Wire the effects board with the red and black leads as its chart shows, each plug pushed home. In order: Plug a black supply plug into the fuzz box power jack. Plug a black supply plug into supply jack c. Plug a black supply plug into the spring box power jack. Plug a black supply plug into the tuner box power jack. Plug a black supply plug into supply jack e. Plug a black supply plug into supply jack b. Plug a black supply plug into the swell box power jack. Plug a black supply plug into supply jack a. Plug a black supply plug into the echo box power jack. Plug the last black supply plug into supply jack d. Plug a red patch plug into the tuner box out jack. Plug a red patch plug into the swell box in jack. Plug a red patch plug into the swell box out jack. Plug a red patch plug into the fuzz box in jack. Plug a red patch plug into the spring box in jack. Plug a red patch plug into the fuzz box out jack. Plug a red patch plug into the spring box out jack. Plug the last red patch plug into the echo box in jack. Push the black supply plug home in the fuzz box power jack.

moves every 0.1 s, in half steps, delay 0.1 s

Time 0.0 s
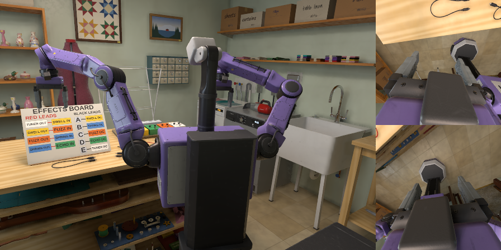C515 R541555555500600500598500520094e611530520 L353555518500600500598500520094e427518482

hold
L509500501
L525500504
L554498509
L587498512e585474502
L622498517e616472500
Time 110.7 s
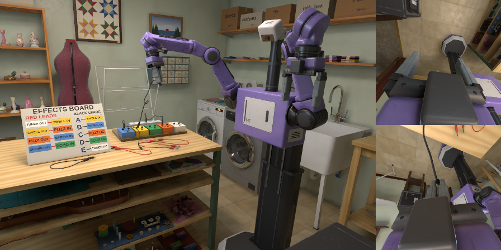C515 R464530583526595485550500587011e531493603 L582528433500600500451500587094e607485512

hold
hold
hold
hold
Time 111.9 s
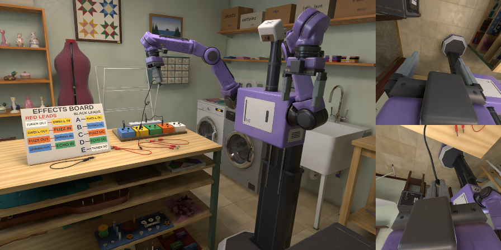C515 R464530582526595485550500587011e531493602 L582528433500600500451500587094e607485512

B498500500
B490500500
R503498501 B477500500
B464500500
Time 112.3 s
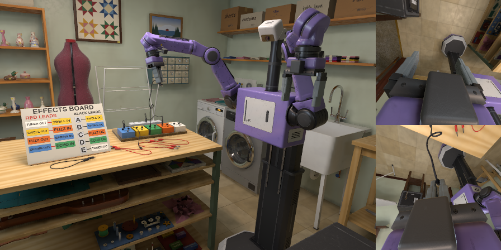C515 R464531583526595485550500587011e532493603 L583528434501600500451500587094e608485513

B453500500
B444500500
B437500500
B435500501
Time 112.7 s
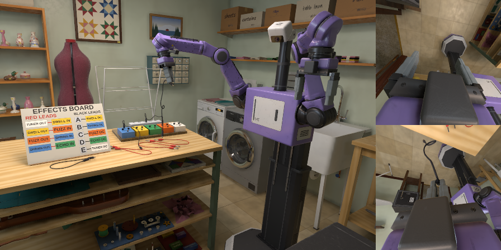C515 R481530592526595485550500587011e548493612 L599528443500600500451500587094e624485522

B436500501
B439500500
B446500500
B455500500
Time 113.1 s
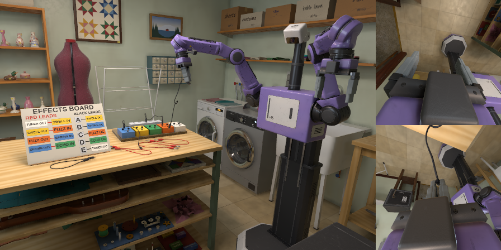C515 R504530606526595485550500587011e572493626 L623528457500600500450500587094e648485536

B467500500
B480500500
hold
hold
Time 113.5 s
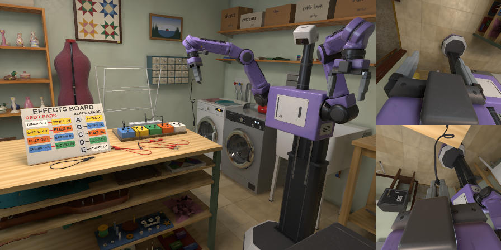C515 R518529614525595485550501587011e585493633 L637527465500600500450500587094e661485543

hold
hold
hold
hold
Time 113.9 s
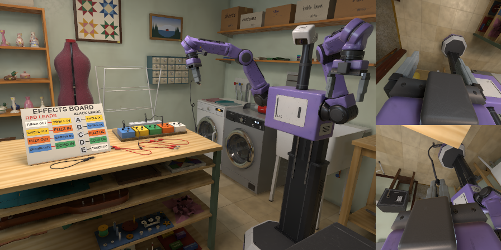C515 R516530612526595485550500587011e585493633 L635528463500600500450500587094e661485543

hold
hold
hold
hold
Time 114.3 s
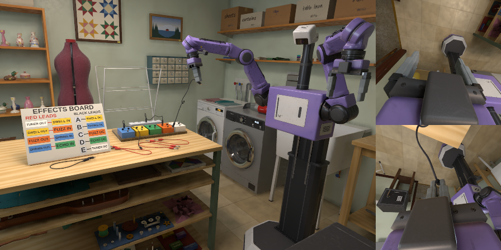C515 R517530613526595485550500587011e585493633 L636528464500600500450500587094e661485543

hold
hold
hold
hold
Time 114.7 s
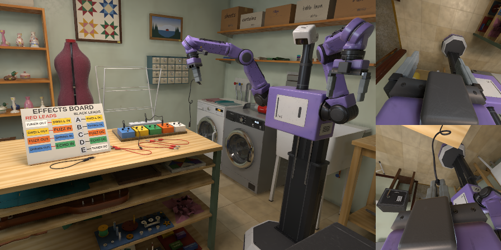C515 R517530613526595485550500587011e585493633 L636528464500600500450500587094e661485543

hold
R500500500500506500500
R502502499499516498500
R502506499499532496500
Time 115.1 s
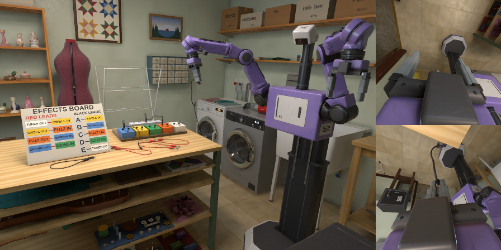C515 R517530613526595485550500586011e585493633 L636528464500600500450500587094e661485543

R502510499496546495500
R501512497494560496500
R501514497492570494500
R502514499492576494500
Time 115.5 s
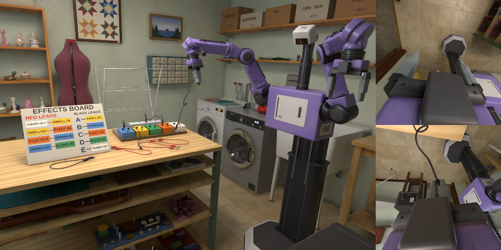C515 R517532613524594477569500572011e587491634 L636528464500600500450500587094e661485543

R500514500492578494500e542480486
R499516498492578496500e547480475
R497516499491578499500e550482472
R496516499491578499500e553484469
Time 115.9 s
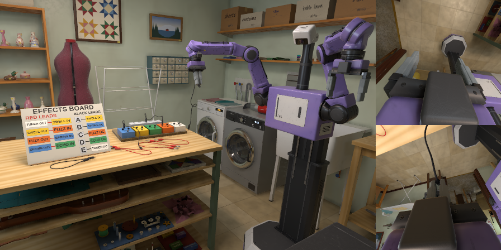C515 R517534612514592464594500534011e594488632 L636528464500600500450500587094e661485543

R496514501490578501500
R497516503490578501500
R496520506490574501500
R494530508492566503500
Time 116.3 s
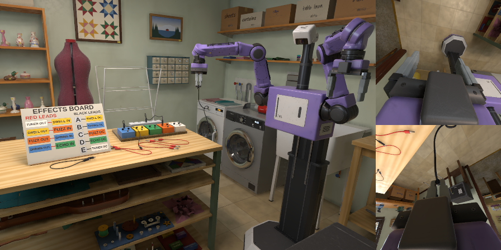C515 R517537612495590456599500488011e603485627 L636528464500600500450500587094e661485543

R493544511494554502500e527506455
R490566514496538501500
R489582517498522501500
R488588519
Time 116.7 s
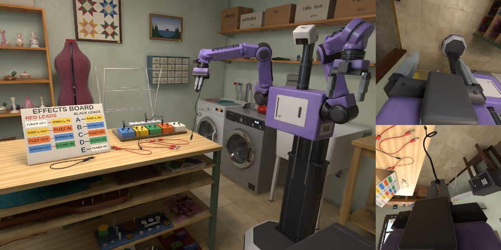C515 R516544614479588457590500455011e608486620 L636528464500600500450500587094e661485543

R489584518
R493566515
R497546510e482508491
R499524504e490506491
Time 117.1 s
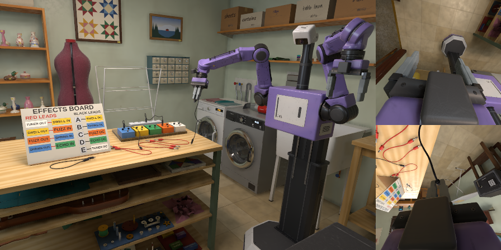C515 R513559617477588458588500452011e604487619 L636528464500600500450500587094e661485543

Re497504492
R500502500500502500500
R500500500
hold
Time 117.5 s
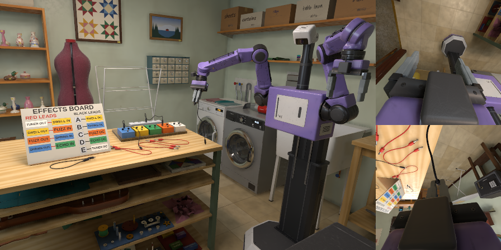C515 R513562617477588458588500452011e603488618 L636528464500600500450500587094e661486543

hold
hold
hold
hold
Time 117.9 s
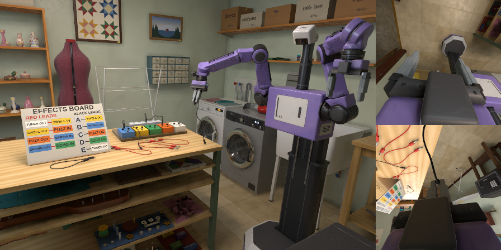C515 R513562617477588458587500451011e603488618 L636528464500600500450500587094e661486543

hold
hold
R495504510502500499500
R489512523504500499500
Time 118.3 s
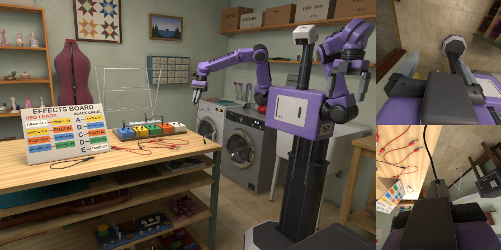C515 R513562617477588458587500451011e603488618 L636528464500600500450500587094e661486543

R476524546507500495500
R465536569509500495500
R454546592513500494500
R448554605514500493500e414534534
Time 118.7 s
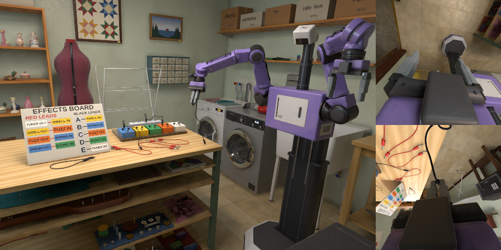C515 R510565624479589461587500451011e597489620 L636528464500600500450500587094e661486543

R444558613518500492500
R444562615520498491500
R451564616525494487500
R462568617531486485500
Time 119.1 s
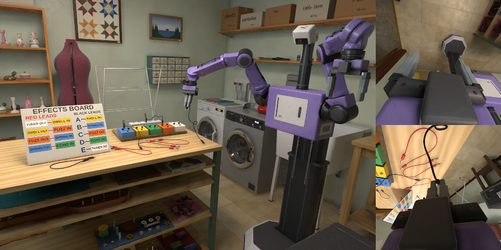C515 R500574642484594469588499452011e582496627 L636528464500600500450500587094e661485543

R475572617540478482500e425574515
R485576615550470480500e432580498
R491578615557464480500e439584483
R495578614561460481500
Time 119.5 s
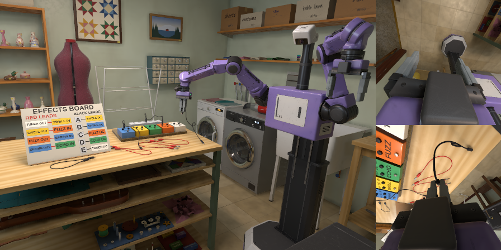C515 R495587661496599488592500462011e569508631 L636528464500600500450500587094e661486543

R493576615564460484500
R491574615565460486500
R486564613560464490500
R482552606555470494500
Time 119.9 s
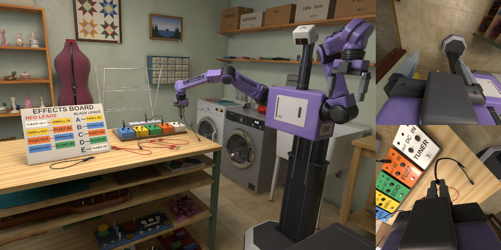C515 R493600681504597524599500484011e560522628 L636528464500600500450500587094e661486543

R474536596546478497500
R469522589540486499500
R466512584532494500500
R464506580528498501500
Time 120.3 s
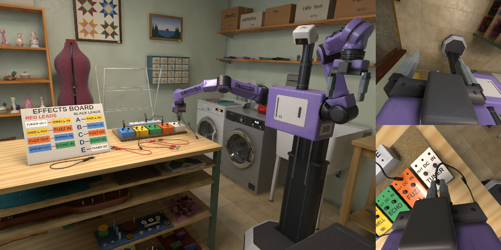C515 R489607698502586550600499498011e555535627 L636528464500600500450500587094e661486543

R466504573525498500500
R469504564522498501500
R477502548517498500500
R483500531511500502500
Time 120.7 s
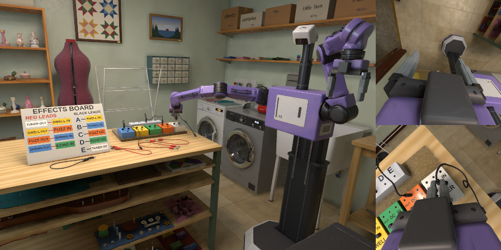C515 R483608711502578563600499499011e552545635 L636528464500600500450500587094e661486543

R491498516507500502500
hold
hold
R500500500
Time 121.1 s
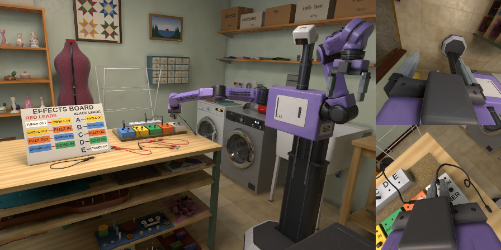C515 R481608715501574567600500499011e552549639 L636528464500600500450500587094e661486543

hold
hold
hold
hold
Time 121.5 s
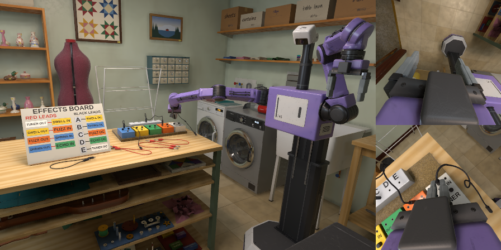C515 R481609715501574567600500499011e552549639 L636528464500600500450500587094e661486543

hold
hold
hold
hold
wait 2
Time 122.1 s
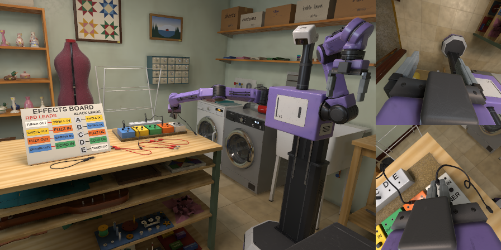C515 R481609715501574567600500499011e552549639 L636528464500600500450500587094e661486543

hold
hold
R498506505
R495516510
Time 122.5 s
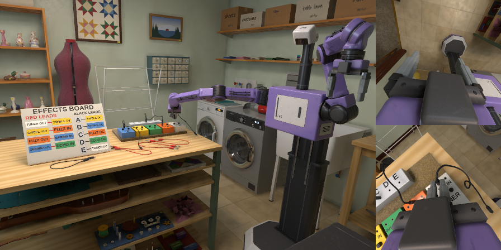C515 R481609715501574567600500499011e552549639 L636528464500600500450500587094e661486543

R495526510
R496532508
R497530503
R498522501
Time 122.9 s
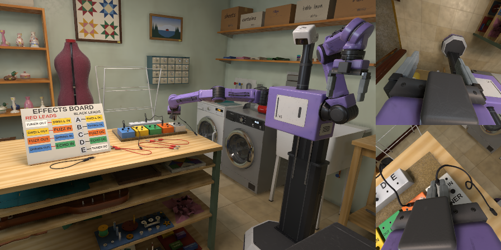C515 R480612717501574567600500499011e552552642 L636528464500600500450500587094e661486543

hold
hold
hold
hold
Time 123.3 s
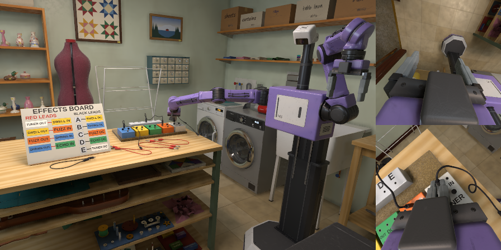C515 R480614717501574567600501499011e552554643 L636528464500600500450500587094e661486543

R500504500497504499500
R500504500497508499500
R500512500498504501500
R500520500500494500500
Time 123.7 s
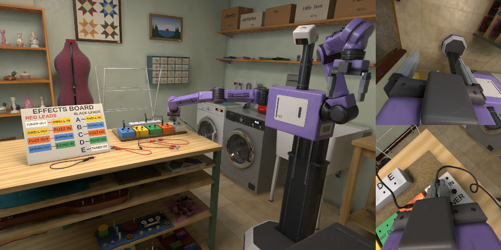C515 R479614717502574567600500497011e552555644 L636528464500600500450500587094e661486543

R500524500500484500500
R501524502497480499500e498500469
R501524502496492499500e498506488
R499520503496508499500
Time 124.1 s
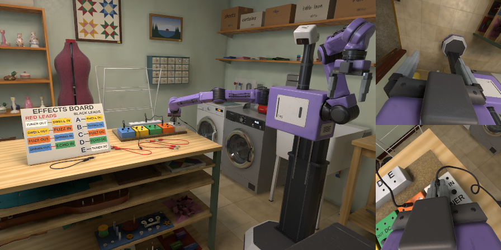C515 R480615717497573568600501503011e552554641 L637528463500600500450500587094e661485543

R499504503497512499500
R501496502
R501492502
hold
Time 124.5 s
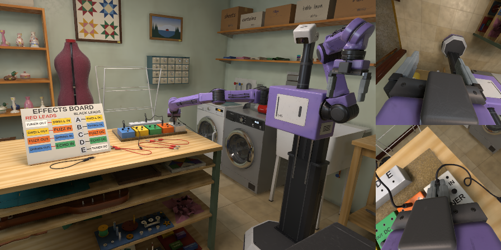C515 R479616717500574567600500500011e552555642 L636528464500600500450500587094e660485543

hold
hold
hold
hold
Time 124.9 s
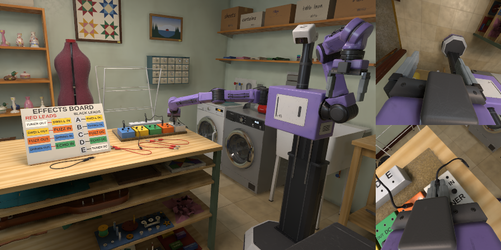C515 R479616717500575566600500500011e552555642 L636528464500600500450500587094e660485543

hold
hold
hold
hold
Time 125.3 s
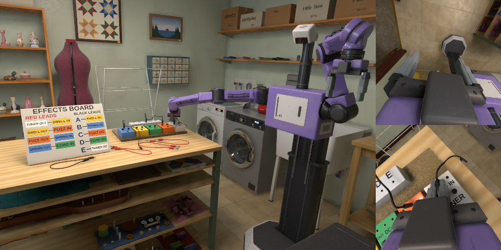C515 R479616717500575566600500499011e552555642 L636528464500600500450500587094e660485543

hold
hold
hold
hold
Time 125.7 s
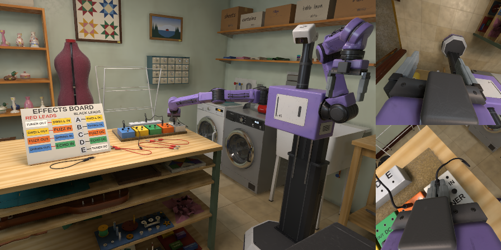C515 R479616717500575566600500499011e552555642 L636528464500600500450500587094e660485543

hold
hold
hold
hold
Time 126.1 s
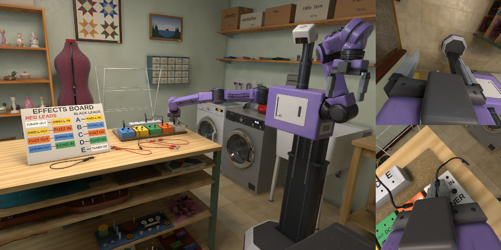C515 R479616717500575566600500499011e552555642 L636528464500600500450500587094e660485543

hold
hold
hold
hold
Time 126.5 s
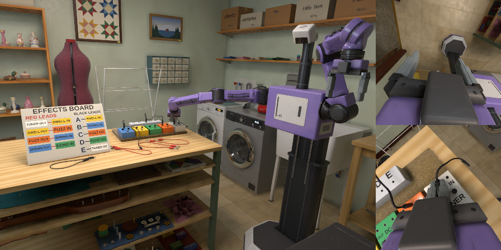C515 R479616717500575566600500499011e552555642 L636528464500600500450500587094e660485543

hold
hold
hold
hold
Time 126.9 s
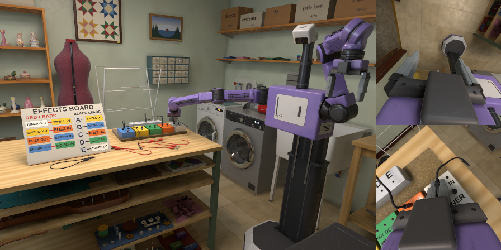C515 R479616717500575566600500499011e552555642 L636528464500600500450500587094e660485543

hold
hold
hold
hold
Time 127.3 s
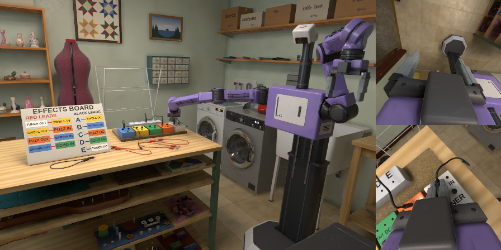C515 R479616717500575566600500499011e552555642 L636528464500600500450500587094e660485543

hold
hold
hold
hold
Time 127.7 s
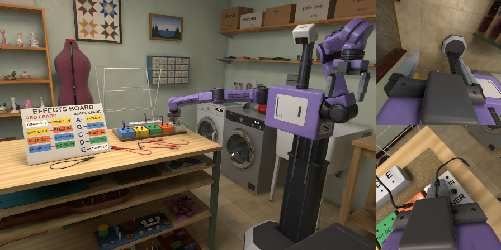C515 R479616717500575566600500499011e552555642 L636528464500600500450500587094e660485543

hold
hold
hold
hold
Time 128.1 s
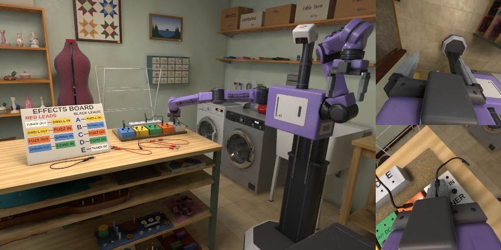C515 R479616717500575566600500499011e552555642 L636528464500600500450500587094e660485543

hold
hold
hold
hold
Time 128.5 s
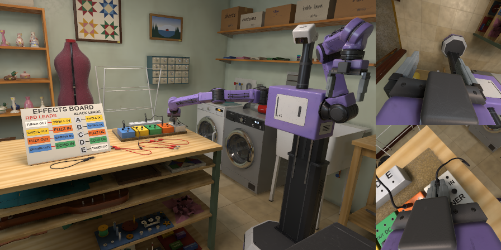C515 R479616717500575566600500499011e552555642 L636528464500600500450500587094e660485543

hold
hold
hold
hold
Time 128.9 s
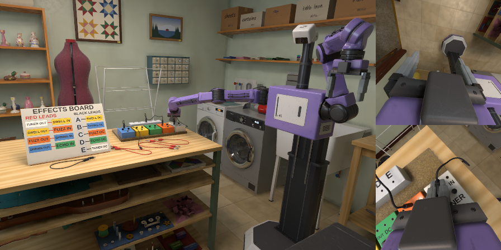C515 R479616717500575566600500499011e552555642 L636528464500600500450500587094e660485543

hold
hold
hold
hold
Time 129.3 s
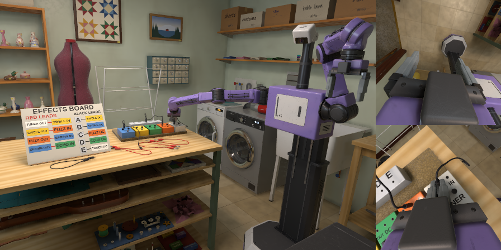C515 R479616717500575566600500499011e552555642 L636528464500600500450500587094e660485543

hold
hold
hold
hold
